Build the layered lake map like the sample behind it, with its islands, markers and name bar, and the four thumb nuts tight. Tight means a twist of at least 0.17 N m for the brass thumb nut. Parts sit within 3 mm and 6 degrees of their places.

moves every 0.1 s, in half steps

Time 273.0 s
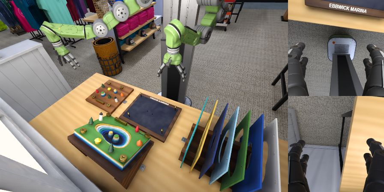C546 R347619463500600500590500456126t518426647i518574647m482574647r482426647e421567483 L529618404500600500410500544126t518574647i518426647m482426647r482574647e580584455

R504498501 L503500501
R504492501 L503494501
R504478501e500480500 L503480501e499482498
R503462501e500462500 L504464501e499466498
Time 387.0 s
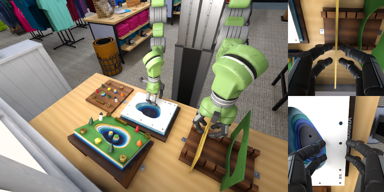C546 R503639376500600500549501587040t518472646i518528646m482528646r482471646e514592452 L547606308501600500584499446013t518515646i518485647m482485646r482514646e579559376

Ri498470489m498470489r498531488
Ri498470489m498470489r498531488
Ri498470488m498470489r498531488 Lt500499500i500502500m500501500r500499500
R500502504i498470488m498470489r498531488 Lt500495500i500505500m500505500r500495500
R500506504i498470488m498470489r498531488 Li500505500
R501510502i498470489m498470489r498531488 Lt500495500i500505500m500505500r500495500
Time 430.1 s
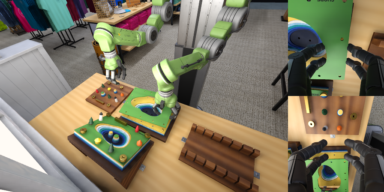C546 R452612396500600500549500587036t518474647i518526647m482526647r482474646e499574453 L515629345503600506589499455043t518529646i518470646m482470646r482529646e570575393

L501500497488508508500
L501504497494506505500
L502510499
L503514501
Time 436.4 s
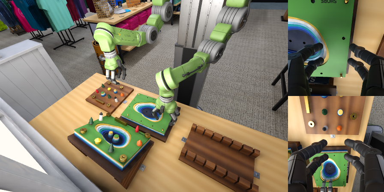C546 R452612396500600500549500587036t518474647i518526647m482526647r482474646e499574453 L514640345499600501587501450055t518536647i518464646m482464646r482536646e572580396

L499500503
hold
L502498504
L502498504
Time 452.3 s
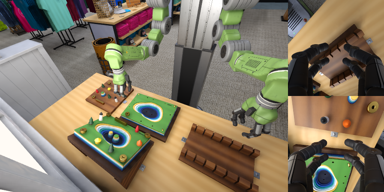C546 R456633395500600499537501593036t518474647i518526647m482526646r482474646e500595451 L588622317500600500527500404031t518524646i518476647m482477647r482524647e597580390

R460506647502504499500
R467510622504504500500
R476520585
R487530545503502501500
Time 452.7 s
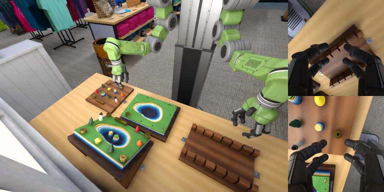C546 R450636417500600499539501592036t518474647i518526647m482526646r482474646e506596464 L589622316500600500527500404031t518524646i518476647m482477647r482524647e597580390

R495530518
R498522505
R501510502
R502504504
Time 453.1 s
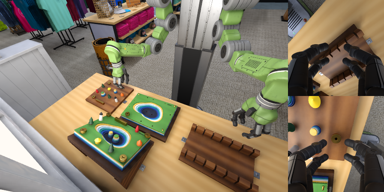C546 R450640418500600500540500592036t518474647i518526647m482526646r482474646e507599466 L588622316500600500527500404031t518524646i518476647m482477647r482524647e597580390

R502500504
hold
hold
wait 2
R500500500
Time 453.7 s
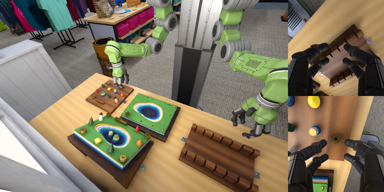C546 R450640418500600500540500592036t518474647i518526647m482526646r482474646e507599466 L588622316500600500527500404031t518524646i518476647m482477647r482524647e597580390

hold
hold
hold
R501504502
R501508502
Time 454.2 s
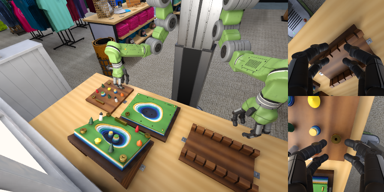C546 R450641418500600500540500592036t518474647i518526647m482526646r482474646e507599466 L588622316500600500527500404031t518524646i518476647m482477647r482524647e597580390

R501516502
R501522502
R501524502
R501522502t500504500i500497500m500498500r500502500
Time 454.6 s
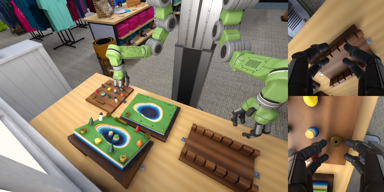C546 R450646418500600500540500592036t518474647i518526647m482526646r482474646e507601466 L588622316500600500527500404031t518524646i518476647m482477647r482524647e597580390

R501514502t500506500i500495500m500495500r500504500
R501506502t500506500i500495500
R501502502t500504500i500495500m500495500r500504500
Rm500496500r500504500
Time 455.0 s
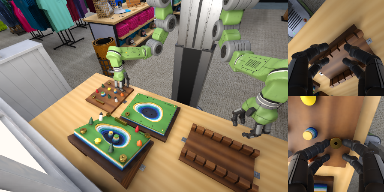C546 R450647418500600500540500592024t518480647i518521647m482521646r482478646e508602466 L588622316500600500527500404031t518524646i518476647m482477647r482524647e597580390

Rt500504499i500495499m500496499r500504499
Rt500511496i500487495m500488496r500512496
Rt500515494i500481492m500482493r500517493
R501496502t500511496i500484494m500488496r500512496
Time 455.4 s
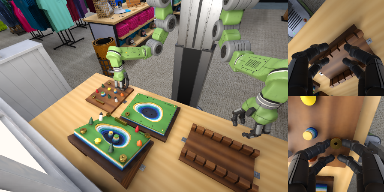C546 R450647418500600500540500592020t518483646i518519646m482507642r482492642e508602466 L588622316500600500527500404031t518524646i518476647m482477647r482524647e597580390

R501482502t500509497i500488496m500497499r500503500
R501466502t500505499i500493498m500506503r500494503
R504452500t500503499i500495499m500509503r500492503
R515442493t500504499
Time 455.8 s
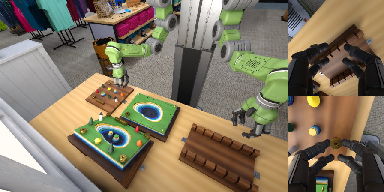C546 R450639418499600500540501592021t518482647i518519646m482512644r482487644e507599466 L588622316500600500527500404031t518524646i518476647m482477647r482524647e597580390

R541444475t500504499i500496499r500495502
R570456456t500503499i500497499m500503501r500496501
R601474436m500503501
R621490422t500502499i500497499r500497500
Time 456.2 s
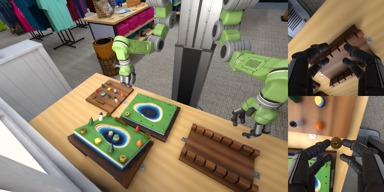C546 R467631407499600500540500592022t518482647i518520647m482516645r482483645e510595465 L588622316500600500527500404031t518524646i518476647m482477647r482524647e597580390

R631498415i500497500m500502501r500498501
R631500415i500498500
R633500415t500504499i500494499m500498500r500502500
R633500415498502496500
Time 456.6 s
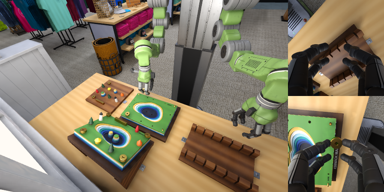C546 R495632388499600501540500592022t518482647i518520647m482517646r482482646e513596460 L588622316500600500527500404031t518524646i518476647m482477647r482524647e597580390

R633500415t500503499i500495498m500499499r500501499
R633498415t500502500i500496499m500501500
R629498416r500498500
R622498420i500497499m500502501
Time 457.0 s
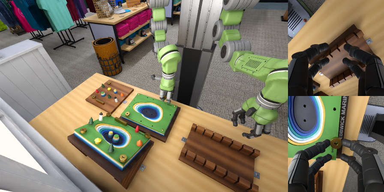C546 R523632370499600501540500591022t518482647i518520647m482517646r482482645e518596444 L589622316500600500527500404031t518524646i518476647m482477647r482524647e597580390

R597498437t500502499i500498499
R568498457r500499501
R534502478m500501500
R511502495
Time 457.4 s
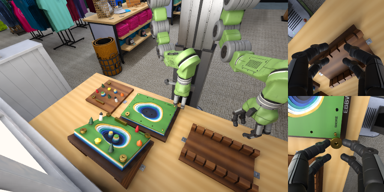C546 R536632362500600501540500591022t518482647i518520647m482518646r482480646e524596433 L589622316500600500527500404031t518524646i518476647m482477647r482524647e597580390

R499502503
hold
hold
R500498500r500499500
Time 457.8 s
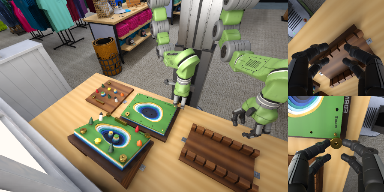C546 R536633362500600500540500591022t518482647i518520647m482518646r482480646e524596434 L589622316500600500527500404031t518524646i518476647m482477647r482524647e597580390

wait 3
Rr500501500
hold
R498498505
hold
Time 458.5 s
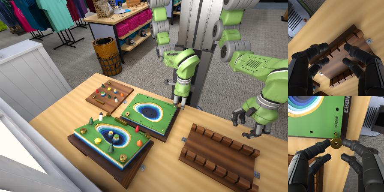C546 R535633362500600500540500591022t518482647i518520647m482518646r482480646e524596434 L589622316500600500527500404031t518524646i518476647m482477647r482524647e597580390

hold
hold
R497500503
R495504504r500499500
R491508504
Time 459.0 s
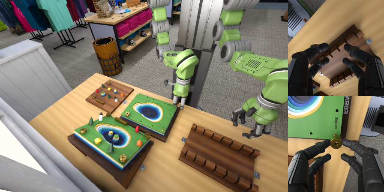C546 R535634362500600500540500591022t518482647i518520647m482518646r482480646e524597434 L589622316500600500527500404031t518524646i518476647m482477647r482524647e597580390

R489510505e495502504
R492510506e496496506 Le499500498
R495508504
R497508503r500501500
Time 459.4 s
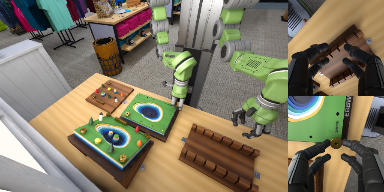C546 R533636362500600500540500591022t518482647i518520647m482518646r482480646e523597435 L589622316500600500527500404031t518524646i518476647m482477647r482524647e597580390

R499510503i500497499
R499510503
R499508503
R499504503
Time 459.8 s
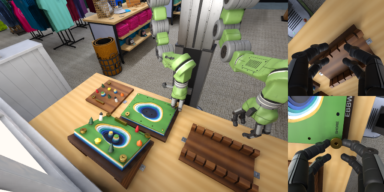C546 R533638363500600500540500591022t518482647i518520647m482518646r482481646e523598436 L589622316500600500527500404031t518524646i518476647m482477647r482524647e597580390

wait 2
Rr500499500
hold
R501498502
hold
Rr500501499
Ri500496499m500499499r500502499
Ri500495499
Ri500496499m500499500
Rt500501500i500499500m500500501r500500501
Rt500499500i500501500m500501501r500499500
Rt500498500i500502500m500502500r500497500
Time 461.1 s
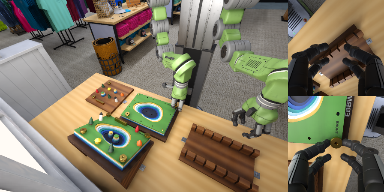C546 R533638362500600500540500591024t518481647i518521647m482518646r482481646e523598436 L589622316500600500527500404031t518524646i518476647m482477647r482524647e597580390

Rt500498500i500502500m500503500r500497500
Rt500497500i500503500m500504500r500496500
Rt500494500i500505500m500507500r500494500
Ri500504500
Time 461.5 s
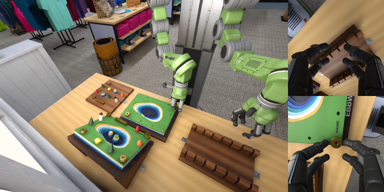C546 R533638362500600500540500591033t518476647i518525647m482523646r482476646e523598436 L589622316500600500527500404031t518524646i518476647m482477647r482524647e597580390

Ri500502500r500497501
hold
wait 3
R499494503
R499490503
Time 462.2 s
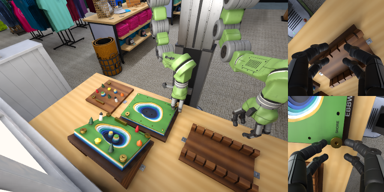C546 R533638362500600500540500591036t518474647i518526647m482526646r482474647e523598436 L589622316500600500527500404031t518524646i518476647m482477647r482524647e597580390

R499478503
R497470503500502500500
R483470505500510500500
R461478511500520500500
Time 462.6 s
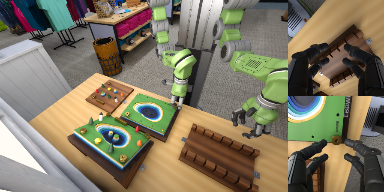C546 R532633363500600500543500590036t518474647i518526647m482526646r482474647e522596435 L589622316500600500527500404031t518524646i518476647m482477647r482524647e597580390

R421486520500542500500
R385494527500562500500
R359498532500574500500
R347500535501578502500
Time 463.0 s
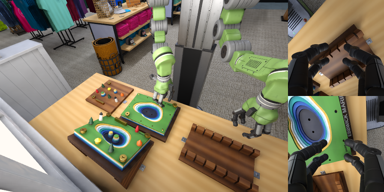C546 R510631367501600499576500566036t518474647i518526647m482526646r482474647e515596440 L589622316500600500527500404031t518524646i518476647m482477647r482524647e597580390

R344498539501580502500
R342500539501582502500
R341500542501582502500
R342498544501582502500
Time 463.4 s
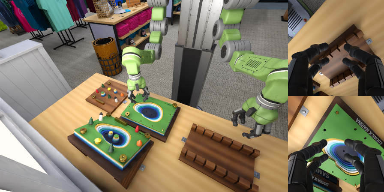C546 R476631375500600500599500511036t518474647i518526647m482526646r482474647e504597442 L589622316500600500527500404031t518524646i518476647m482477647r482524647e597580390

R340498545501582502500
R341498547501582502500
R342498548501582502500
R343498550501582502500
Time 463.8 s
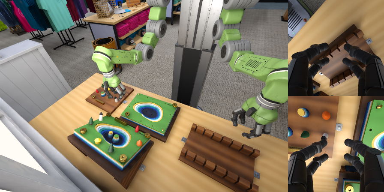C546 R443631385501600500588499453036t518474647i518526647m482526646r482474647e489596440 L588622316500600500527500404031t518524646i518476647m482477647r482524647e597580390

R342496553499584503500
R344496554499582503500
R354498552499578503500
R370502547501570502500
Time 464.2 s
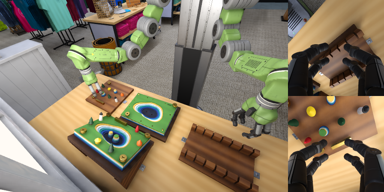C546 R410631396501600500546499411036t518474647i518526647m482526646r482474647e469589439 L588622316500600500527500404031t518524646i518476647m482477647r482524647e597580390

R406514535500552504500
R442526522500532504500
R475534509499516503500
R495532502
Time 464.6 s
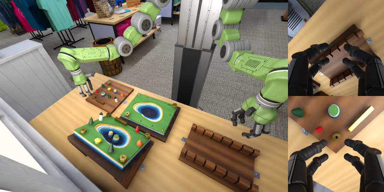C546 R395637401501600500520500402036t518474647i518526647m482526646r482474647e461583440 L588622317500600500527500404031t518524646i518476647m482477647r482524647e597580390

R502522499
R502508499
hold
hold
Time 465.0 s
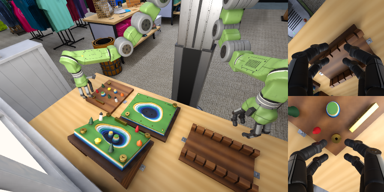C546 R395640401500600500520500402036t518474647i518526647m482526646r482474647e461584441 L588622316500600500527500404031t518524646i518476647m482477647r482524647e597580390

R503498501
hold
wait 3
R504498500
hold
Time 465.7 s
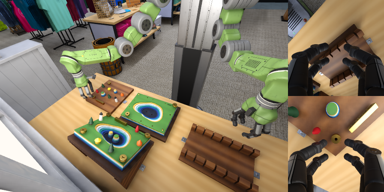C546 R395640401500600500520500402036t518474647i518526647m482526646r482474647e461584441 L588622316500600500527500404031t518524646i518476647m482477647r482524647e597580390

hold
hold
R501500502
R501506502
R501514502
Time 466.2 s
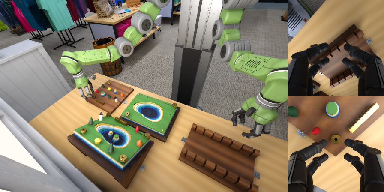C546 R395641401500600500520500402036t518474647i518526647m482526646r482474647e461584441 L588622316500600500527500404031t518524646i518476647m482477647r482524647e597580390

R503522501
R503524503
R503522503t500504500i500496500m500498501r500503500
R503514501t500506500i500494500m500496501r500506500
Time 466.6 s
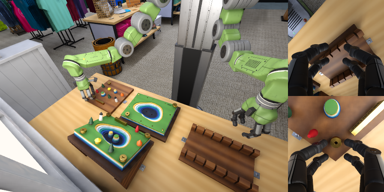C546 R395646401500600500520500402032t518476647i518524647m482525647r482475647e462585441 L588622316500600500527500404031t518524646i518476647m482477647r482524647e597580390

R501506502t500506500
Ri500495500m500494500r500505500
R503500501t500505498i500493498m500493498r500506498
Rt500511496i500485495m500485495r500515495
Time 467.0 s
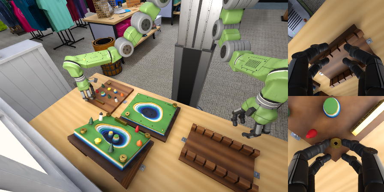C546 R395647401500600500520500402021t518482646i518519647m482518646r482482646e462585441 L588622316500600500527500404031t518524646i518476647m482477647r482524647e597580390

Rt500501500i500499500m500499500r500501500
hold
R503494503t500499500
R503480503
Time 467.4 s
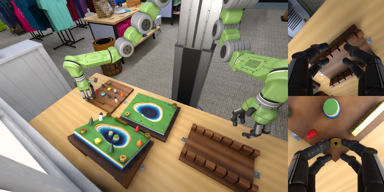C546 R396646401500600500520500402023t518481647i518519647m482518647r482483646e462585441 L588622316500600500527500404031t518524646i518476647m482477647r482524647e597580390

R503464501
R504446498t500501500i500499499r500499500
R512438492500498500500
R537438475500492500500
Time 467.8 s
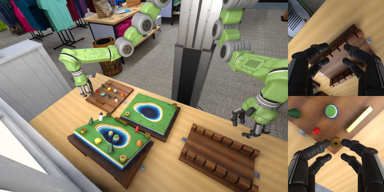C546 R397635399500600500521500402023t518481647i518519647m482518647r482482646e462585440 L588622316500600500527500404031t518524646i518476647m482477647r482524647e597580390

R567448455502486499500
R597466433502480499500t500502500
R617484419500476500500i500498500
R628496413500474500500
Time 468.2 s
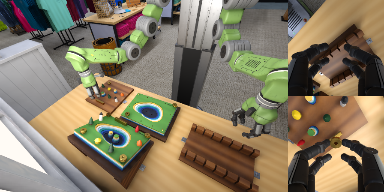C546 R418629384499600500536500407022t518481647i518520647m482518647r482482646e472589435 L588622316500600500527500404031t518524646i518476647m482477647r482524647e597580390

R630498409501474497500
R630498409501474497500
R629498410499474498500t500501499
R629500412499472498500
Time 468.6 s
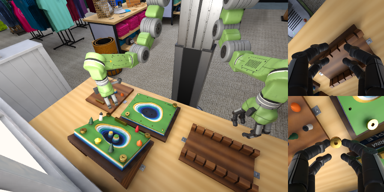C546 R445629365499600500553501415022t518481647i518519647m482518647r482482646e485591427 L588622316500600500527500404031t518524646i518476647m482477647r482524647e597580390

R628498414499474498500i500497499
R628498414499474498500
R627498413499474498500
R627498413499474498500
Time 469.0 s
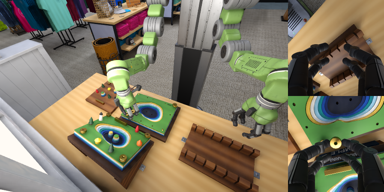C546 R473630345500600501569501427022t518481647i518519647m482518647r482482646e496588417 L588622316500600500527500404031t518524646i518476647m482477647r482524647e597580390

R627498413497474499500t501502499
R625498416497474499500
R616498422497476499500i500497499
R592500437497480499500t500502500
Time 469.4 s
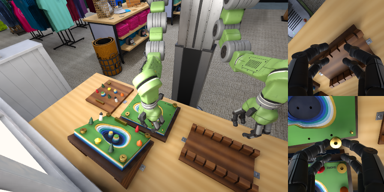C546 R499630328500600501581501441022t519481646i518519647m482518647r482482646e507578405 L589622316500600500527500404031t518524646i518476647m482477647r482524647e597580390

R566504457497486499500
R532508479497492499500t499502500
R508512494
R499508503
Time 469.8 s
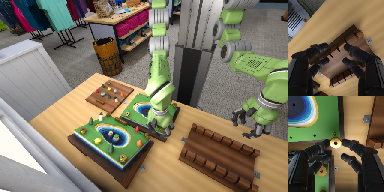C546 R506632323500600501584500445022t518481647i518519647m482518647r482482646e512571400 L589622316500600500527500404031t518524646i518476647m482477647r482524647e597580391

R497504503
hold
hold
hold
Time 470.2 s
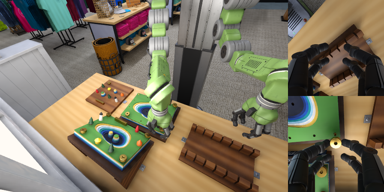C546 R505633323500600500584500445022t518481647i518519647m482518647r482482646e512571400 L589622316500600500527500404031t518524646i518476647m482477647r482524647e597580390

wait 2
Rt500503499
R498498505
R497498508
hold
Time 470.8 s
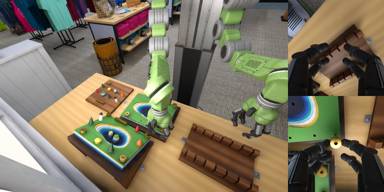C546 R505633323500600500584500445021t518481647i518519647m482518647r482482646e511572400 L589622316500600500527500404031t518524646i518476647m482477647r482524647e597580390

hold
hold
R501500506t500502499
R502502510
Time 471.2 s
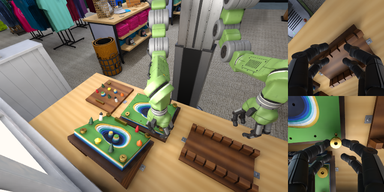C546 R505633323500600500584500445021t518481647i518519647m482518647r482482646e511572401 L589622316500600500527500404031t518524646i518476647m482477647r482524647e597580390

R506506513
R508508512
R505508511i500496499
R503506507
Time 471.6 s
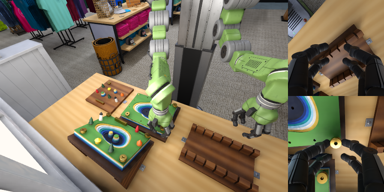C546 R506635325500600500584500445021t518481646i518519647m482518647r482482646e512575402 L589622316500600500527500404031t518524646i518476647m482477647r482524647e597580390

R502508505
R500510504
R500510504
R500508504
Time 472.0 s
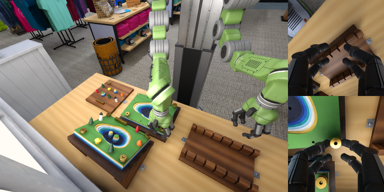C546 R507637325500600500584500445021t518481646i518519647m482518647r482482646e512576403 L589622316500600500527500404031t518524646i518476647m482477647r482524647e597580390

hold
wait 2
Rt501496500i500503499m500506500r500494500
Rt501493500i500506499m500508500r500492500
Rt500492500i500507499
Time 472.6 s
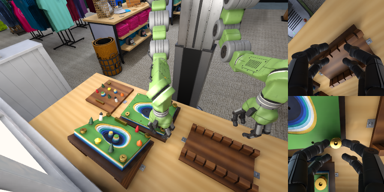C546 R507638325500600500584500445027t519478646i518521646m482522647r482478646e512576403 L589622316500600500527500404031t518524646i518476647m482477647r482524647e597580390

Rt500496500
Ri500503501m500501500r500499500
hold
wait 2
R499496503
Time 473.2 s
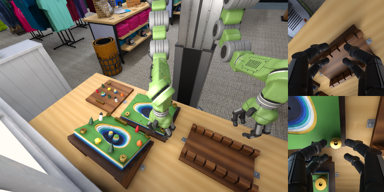C546 R507638325500600500584500445036t519474646i518526647m482526647r482474646e512576403 L589622316500600500527500404031t518524646i518476647m482477647r482524647e597580390

R499492503
R500486504
R500478504
R494476511500496500500
